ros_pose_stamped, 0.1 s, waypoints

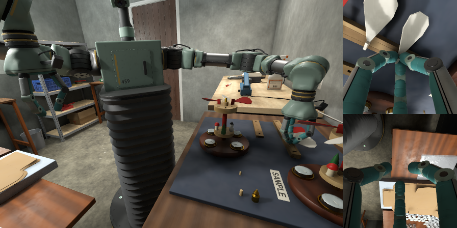R 350 -268 243, 0 0 -100, 41 -91 0, 31, tips 0 -23 146, 20 12 147, -20 12 146. L 512 480 47, 0 0 -100, 95 33 0, 2, tips 0 8 146, 10 -6 147, -8 -3 146. Base. Camera 832 -74 352, -89 29 -35, 33 94 -6
right_pose: {position: {x: 0.3503, y: -0.2678, z: 0.2429}, orientation: {x: 0.978, y: 0.210, z: 0.001, w: 0.001}}
right_gripper: {position: 0.0306}
right_thumb: {thumb_x: 0.0000, thumb_y: -0.0230, thumb_z: 0.1463}
right_index: {index_x: 0.0200, index_y: 0.0119, index_z: 0.1465}
right_middle: {middle_x: -0.0204, middle_y: 0.0121, middle_z: 0.1464}
left_pose: {position: {x: 0.5116, y: 0.4798, z: 0.0472}, orientation: {x: 0.580, y: 0.814, z: -0.001, w: 0.001}}
left_gripper: {position: 0.0023}
left_thumb: {thumb_x: 0.0000, thumb_y: 0.0079, thumb_z: 0.1463}
left_index: {index_x: 0.0096, index_y: -0.0058, index_z: 0.1472}
left_middle: {middle_x: -0.0077, middle_y: -0.0032, middle_z: 0.1458}
base: {forward: 0.0000, left: 0.0000, turn_left: 0.000}

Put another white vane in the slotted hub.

right_pose: {position: {x: 0.3502, y: -0.2679, z: 0.2429}, orientation: {x: 0.978, y: 0.207, z: 0.001, w: -0.005}}
right_gripper: {position: 0.0304}
right_thumb: {thumb_x: 0.0000, thumb_y: -0.0231, thumb_z: 0.1463}
right_index: {index_x: 0.0199, index_y: 0.0115, index_z: 0.1463}
right_middle: {middle_x: -0.0205, middle_y: 0.0126, middle_z: 0.1468}
left_pose: {position: {x: 0.5115, y: 0.4798, z: 0.0512}, orientation: {x: 0.580, y: 0.815, z: -0.002, w: 0.001}}
left_gripper: {position: 0.0000}
left_thumb: {thumb_x: 0.0000, thumb_y: 0.0028, thumb_z: 0.1436}
left_index: {index_x: 0.0012, index_y: -0.0003, index_z: 0.1424}
left_middle: {middle_x: -0.0021, middle_y: -0.0023, middle_z: 0.1430}
base: {forward: 0.0001, left: 0.0000, turn_left: -0.001}
